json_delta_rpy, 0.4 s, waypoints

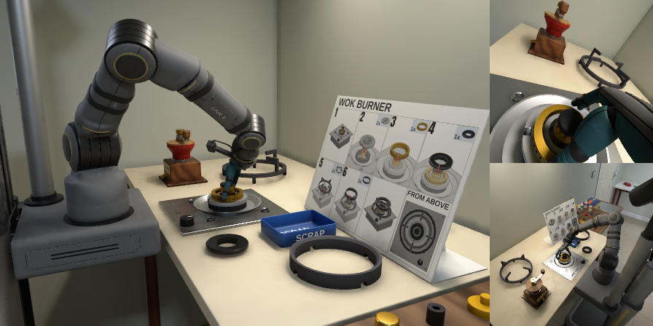R 376 30 911, -28 17 -94, 48 88 2, 81, tips 13 -15 101, 18 89 104, 4 93 103. Base. Camera 31 -932 1222, 37 90 -23, 92 -38 -1

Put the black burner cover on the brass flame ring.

{"arm": {"position": {"x": -1.4, "y": -10.6, "z": 31.4}, "rotation": {"roll": -0.6, "pitch": -0.5, "yaw": -0.2}, "thumb": {"thumb_x": 0.0, "thumb_y": -7.6, "thumb_z": -4.2}, "index": {"index_x": 0.0, "index_y": 13.7, "index_z": -7.6}, "middle": {"middle_x": 0.0, "middle_y": 9.0, "middle_z": -5.0}}, "base": {"forward": 0.2, "left": -0.1, "turn_left": 0.0}}
